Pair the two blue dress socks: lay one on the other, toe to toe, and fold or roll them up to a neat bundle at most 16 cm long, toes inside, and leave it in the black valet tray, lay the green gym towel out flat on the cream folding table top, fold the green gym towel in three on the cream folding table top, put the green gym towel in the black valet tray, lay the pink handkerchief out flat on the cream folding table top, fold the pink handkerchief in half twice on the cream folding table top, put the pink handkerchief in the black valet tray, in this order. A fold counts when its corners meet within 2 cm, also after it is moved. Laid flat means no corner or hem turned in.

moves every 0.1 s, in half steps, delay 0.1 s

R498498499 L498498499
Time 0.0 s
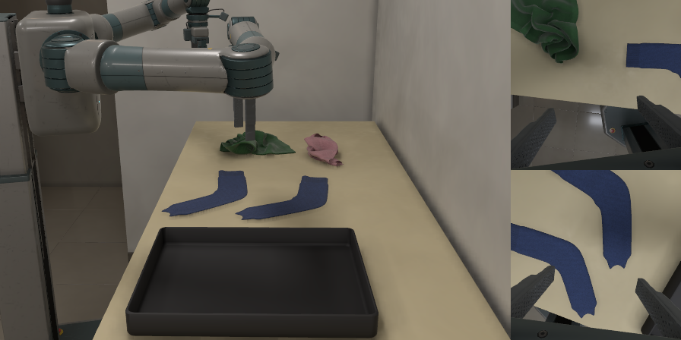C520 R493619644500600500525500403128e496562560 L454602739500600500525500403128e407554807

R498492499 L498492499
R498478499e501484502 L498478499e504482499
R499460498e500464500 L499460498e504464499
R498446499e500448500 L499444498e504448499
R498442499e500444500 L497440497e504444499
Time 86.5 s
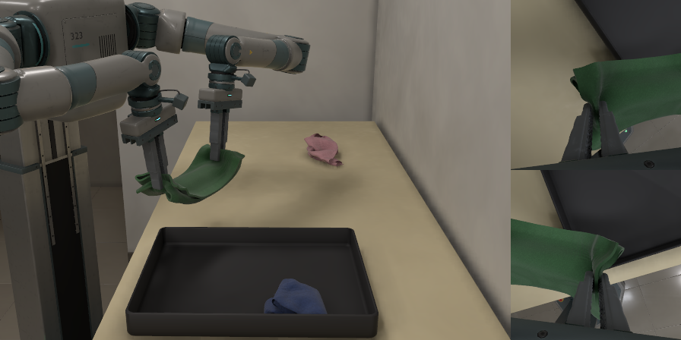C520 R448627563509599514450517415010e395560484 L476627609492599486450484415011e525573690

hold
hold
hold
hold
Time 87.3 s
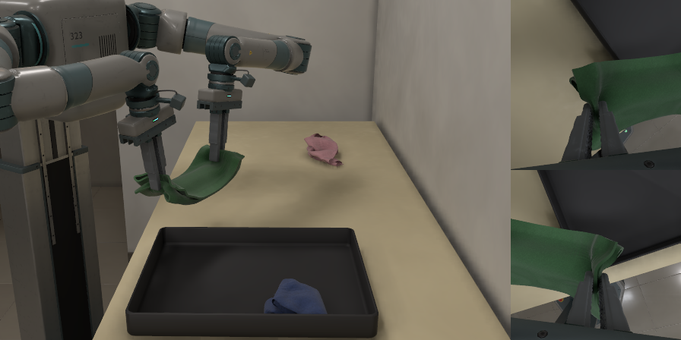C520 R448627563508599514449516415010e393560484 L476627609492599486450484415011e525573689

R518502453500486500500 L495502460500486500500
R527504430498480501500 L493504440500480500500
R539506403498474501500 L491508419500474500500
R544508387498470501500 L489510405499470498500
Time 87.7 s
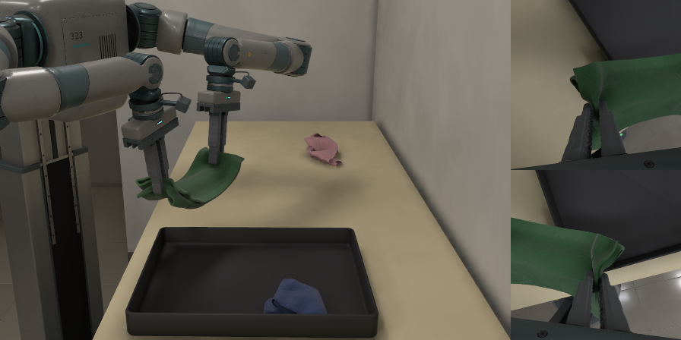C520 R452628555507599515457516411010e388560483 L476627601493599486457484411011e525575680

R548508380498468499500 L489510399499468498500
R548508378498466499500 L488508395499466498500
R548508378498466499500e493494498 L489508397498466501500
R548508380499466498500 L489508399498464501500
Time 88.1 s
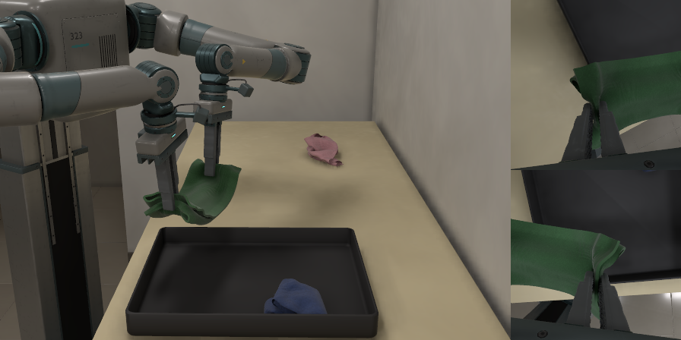C520 R460629534504599516474516405010e384560481 L474629584496599486474485405011e521577662

R548512386499466498500 L491512403498466499500
R545518395499470498500 L491518411498468499500
R536532415498474499500 L494532429498474499500
R525546436498482499500 L496546449498482499500
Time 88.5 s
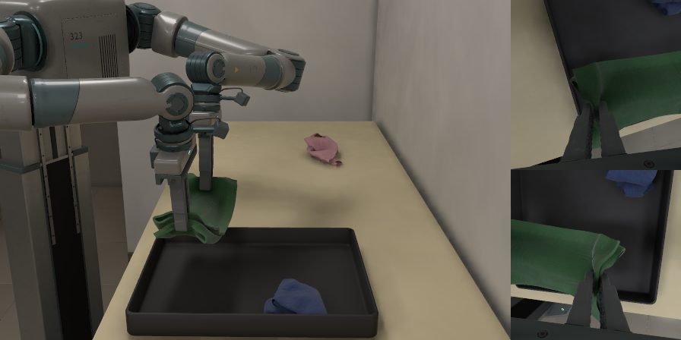C520 R468632514501598517492517402010e386560482 L472632567499599485492485401010e516579648

R515562464498488499500 L499564473498488499500e483534486
R506574486 L497576490
R501582498 L499584502
R500584500 L500586506
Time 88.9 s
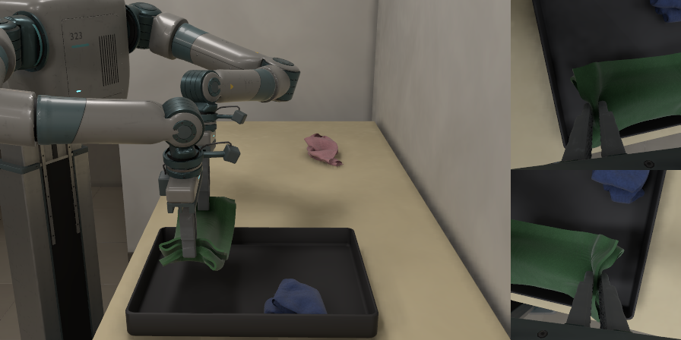C520 R471643508500599517498517401010e387566483 L472643561500599484499484401010e513586646

R500582500 L502584506
R500578500 L502578506
R500570500 L500570506
R498558501 L500560506
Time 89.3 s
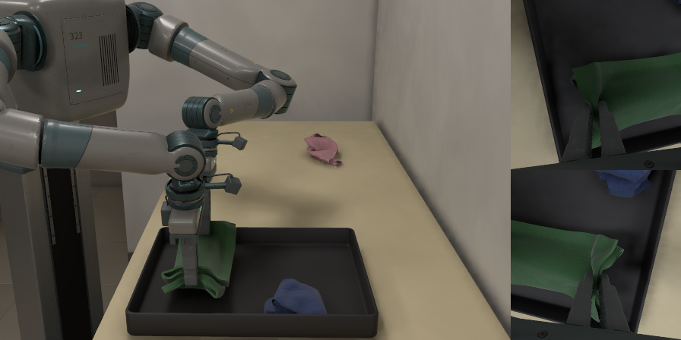C520 R471658507500599517498517401010e389573484 L472657562500599484499484401010e511594648

R498546501 L500548506
R498536501 L500536506e495516504
R498526501e510510505 L500526506
R500516500 L499516504
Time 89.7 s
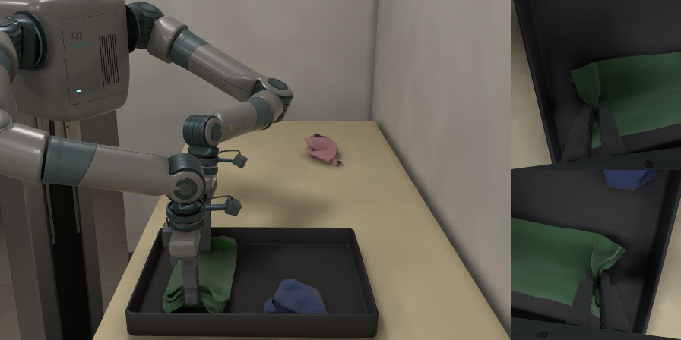C520 R471666507500599517498517401010e389577485 L472666562500599484499484401011e509598649

L501508504
hold
L501502504
hold
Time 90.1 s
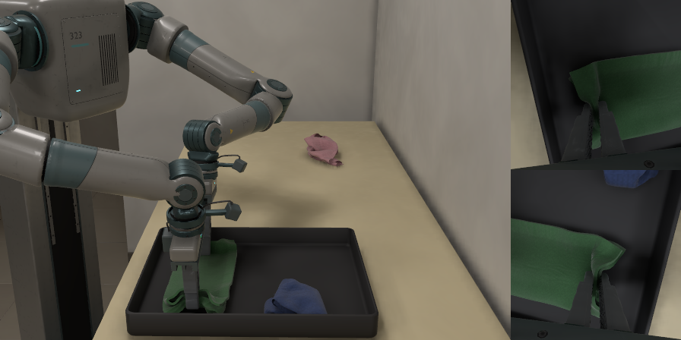C520 R471667507501599517498517401010e390576486 L472667562500599483499483401011e509598649

hold
R501498502500500500500 L501498502500500500500
hold
hold
hold
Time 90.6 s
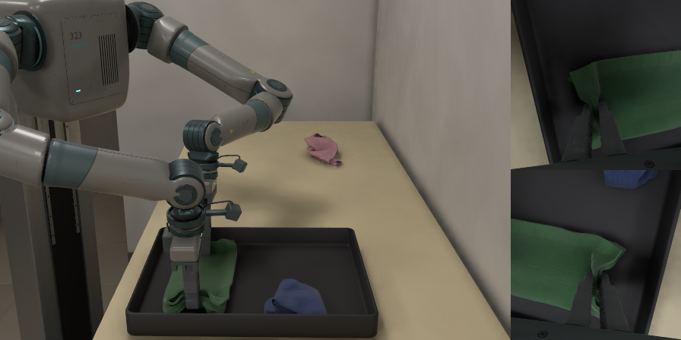C520 R471667507500598518498518402010e390577486 L472667562500599483499483401010e509598649

R499498502 L501498502500500500500
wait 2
R501498502500500500500
hold
R498500501498500501540 L499500504502500499539
R498504499494498500500 L500502506504498501500
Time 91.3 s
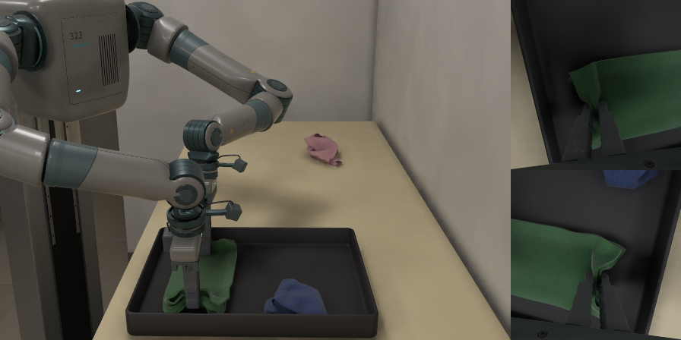C520 R471667507500598518498518402017e390576486 L472667562500599483498483401020e509598649

R497504497492498500500 L501502510506498500500
R498500494489500499500 L501498512509498502500
R498498492487500500500 L500496515511500501500
R498498492485500500500 L500498515513500500500
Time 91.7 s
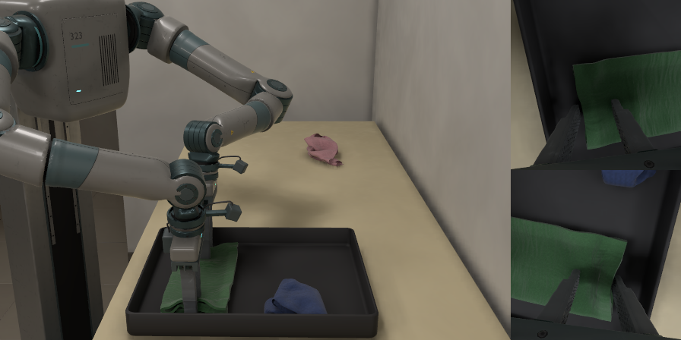C520 R471668506500599512498512401050e390576485 L472668563500599488499488401050e509597648

R499498490485500500500 L498498513513500500500
R499498490485500500497 L498498513515500500500
R499494490485500500509 L500496515513500500500
R498488492488500501500 L500490515513500500500
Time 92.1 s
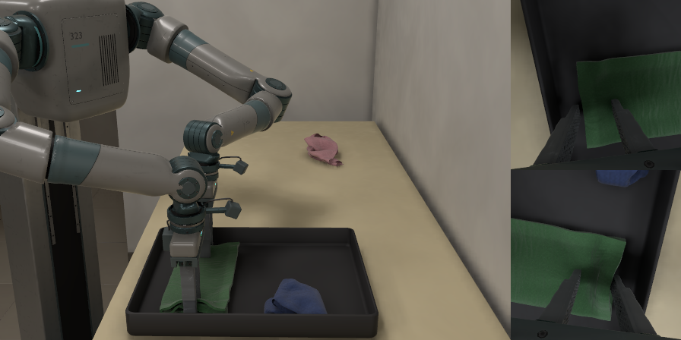C520 R471668504500600504499504400050e390575485 L472667565500600496499496400050e508596645

R498474494490500501500 L500476513
R499458498 L500460508506500500500
R500440500 L499440504
R499424504 L498424501
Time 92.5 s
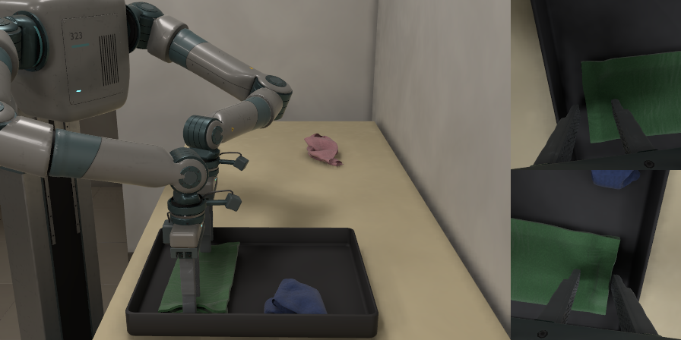C520 R471662503500600500499500400049e390572485 L472662566499600500499500400049e509593643

R499408504 L498406499e514448483
R498390509 L499390496e515436481
R499378511 L501378496e515428479
R500372513 L501374496
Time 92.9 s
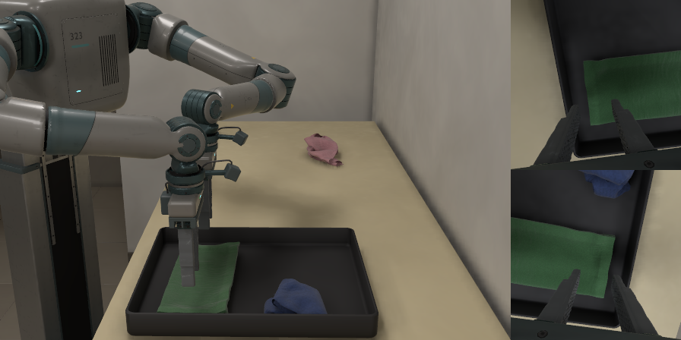C520 R471645504500600500499500400049e389564483 L472645566500600500499500400049e512583641

R499386511 L499388496
R498412509 L499414498
R498446507 L500446500
R499472504 L500472500
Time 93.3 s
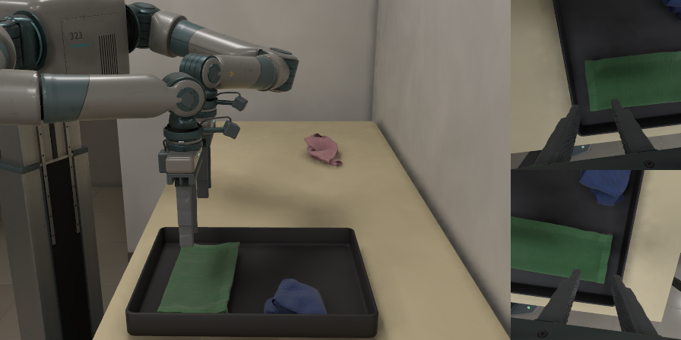C520 R471629505500600500499500400049e388556482 L472629565500600500499500400049e513574638

hold
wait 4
L499498504
R501498504
hold
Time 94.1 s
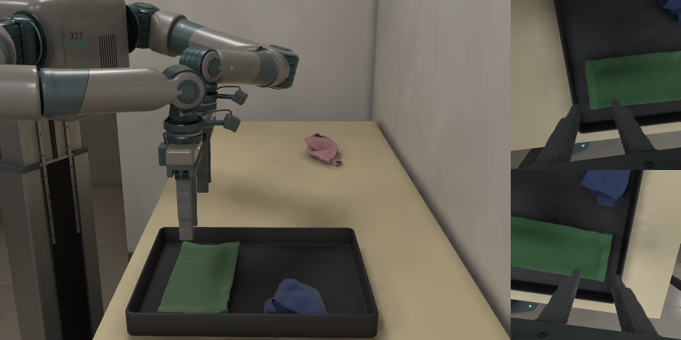C520 R471628505500600500499500400049e389556482 L472628565499600500499500400049e513573638

L499498504
hold
hold
R495496506498502501473 L506500507500510500473
R493494510498504501500 L518500511500524500500
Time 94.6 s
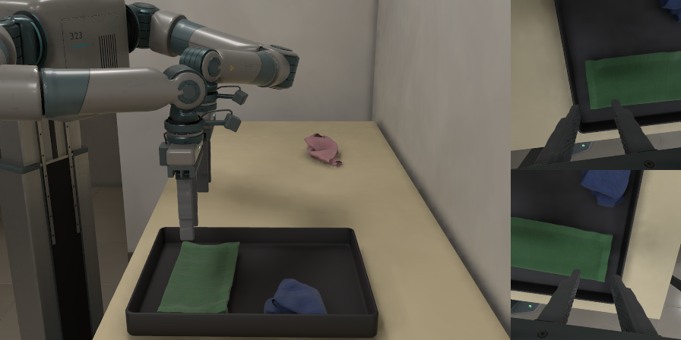C520 R471628505500600500498500400039e389556482 L472628565499600500498500400049e513573638

R489492518500506500500 L540504522500546500500
R486490523500510500500 L557506531500568500500
R481488528500512500500 L574510541498590501500
R477488534500514500500 L586512544498606501500
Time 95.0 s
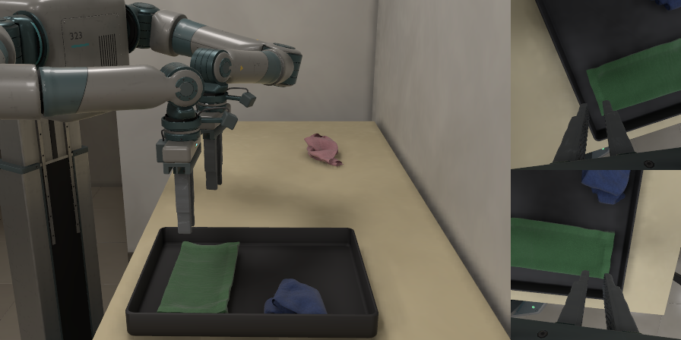C520 R469627508500600499493499400022e388555482 L481629569500600501464500407022e517572645

R475486536500516500500 L593512548498614501500e532482574
R475486536500516500500 L595512547500618500500
R475486536500516500500 L593512548500618500500
R473488535500516500500e493492498 L594514550500618500500
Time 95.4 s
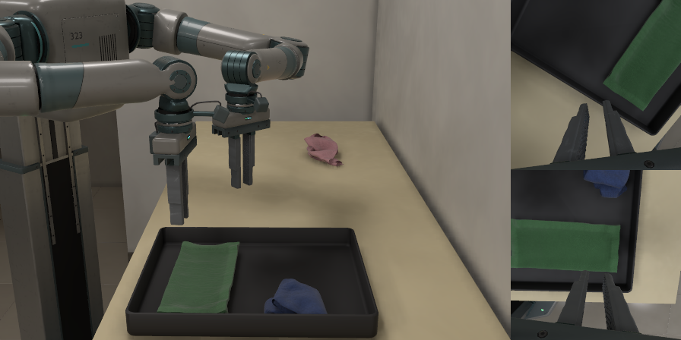C520 R465625514500600499484499401022e386555482 L497631577499600501413500450022e522569658

R473488535500516500500e493490498 L594514550498618501500
R473486535500516500500 L596512549498616499500
R475486536502516499500 L593512548498616499500
R475486536502516501500 L591512547499614498500
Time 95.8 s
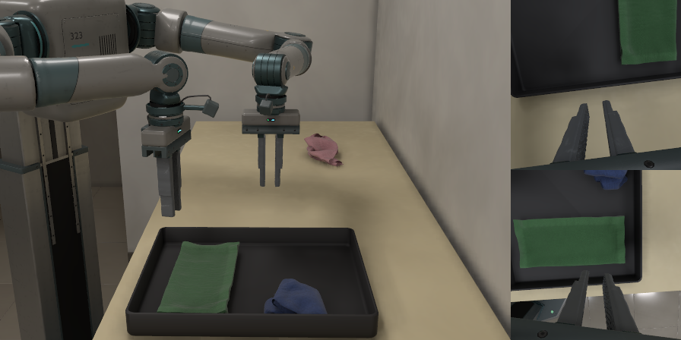C520 R460623519500600499475499403022e384553481 L513634585499600500401499516022e525568669

R477486534501516502500 L591512547499612498500
R477488534501516502500 L590512545499612498500e507488540
R477488534500516500500 L591512547499612498500e506488542
R475488534500516500500 L591512547500612500500e504490536
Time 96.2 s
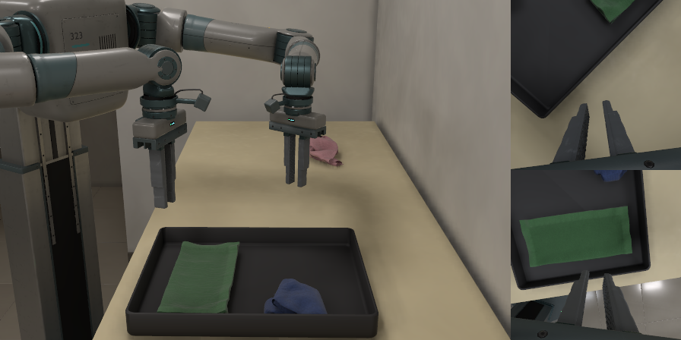C520 R457621525500600499466499406022e384552481 L529636592500600500432500573022e526566677

R475486534500516500500 L589514547500612500500e503496530
R475486534500514500500 L588512545498612501500e502496529
R475486534500516500500 L588512545498612499500
R475488534500514500500 L589512547499612498500
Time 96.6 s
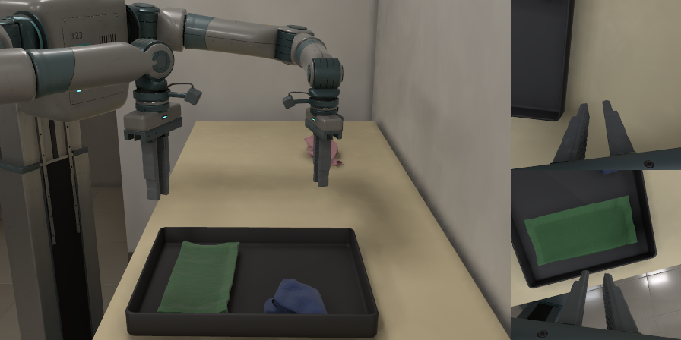C520 R452619530500600499457499410022e383551481 L544639600499600500491500600022e526565683

R476488532500514500500 L586512544499608498500
R477488529502514499500 L581512541499602498500
R480490525502512499500 L566508533499584498500
R485492519 L547506526499562498500
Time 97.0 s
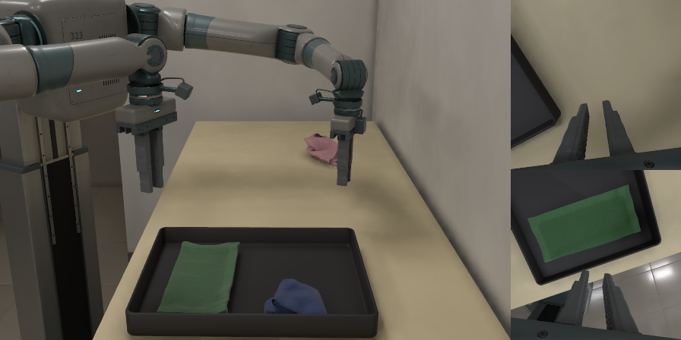C520 R449617535500600500450500414022e383551481 L558641607500600500548500588022e526565686

R491494511500506500500 L527502515499538498500
R495496506 L513500509500520500500
R497498503
hold
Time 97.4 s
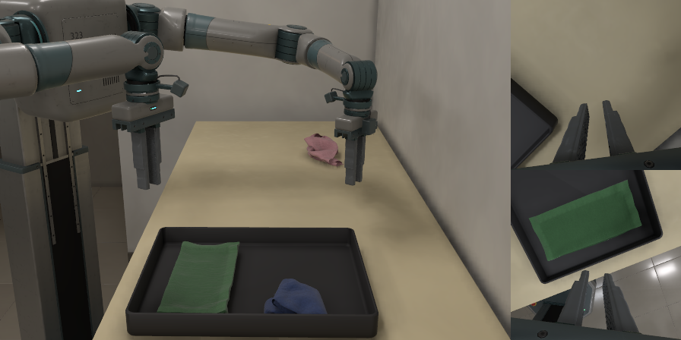C520 R448617536500600499447500415022e383550481 L562642609500600500563500578022e526565686

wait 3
L496498501
L496498499
hold
R498498501
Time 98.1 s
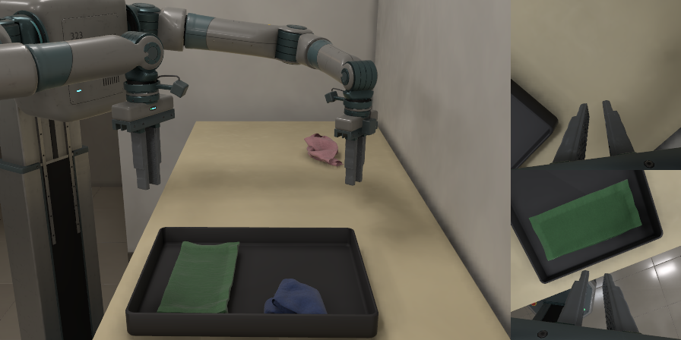C520 R448617536500600500447500415022e383550481 L562642608500600500563500578022e526565686

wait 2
B500503503
B498510510
B496522521
B493534533
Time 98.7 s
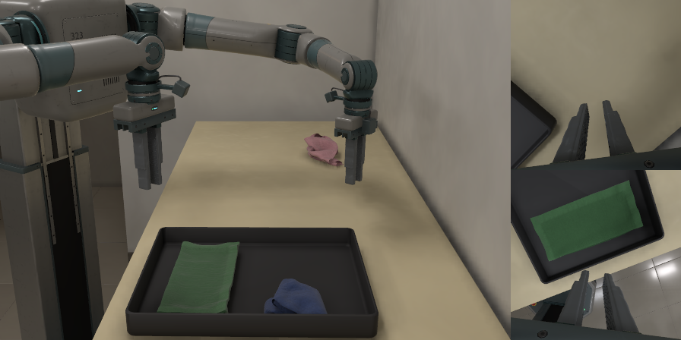C520 R450617539501600500449500414022e389550485 L563641613500600501561499579022e527565694

B491545544
R503496512 B488554553
B487560560
B485565565
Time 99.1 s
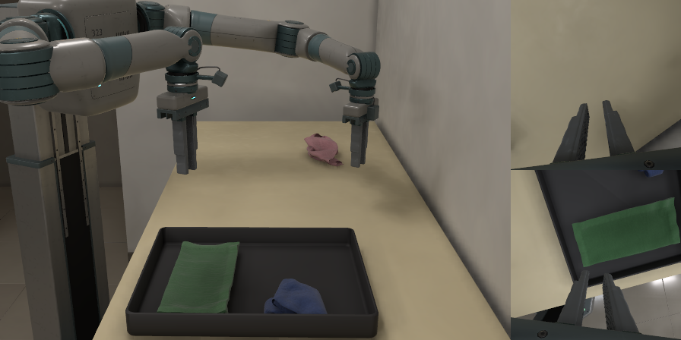C520 R470617570500600500461500408022e419550509 L572642658500600500550500586022e525565736

B485567567
B484567568
B485565566
B486561562
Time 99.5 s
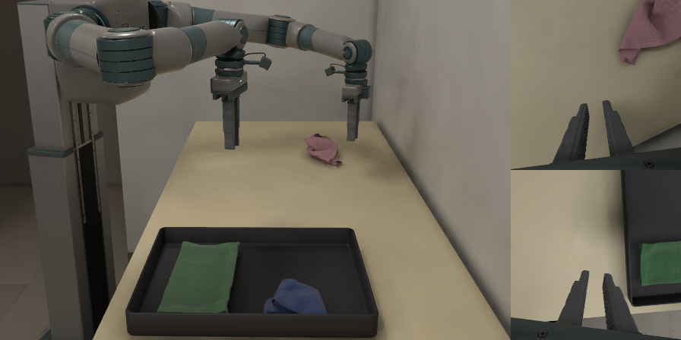C520 R491617616500600500479500402022e452550547 L574642722500600500533500594022e512565790

R495498497500500500500 B488555555
B490547548
B492537538
B495526527
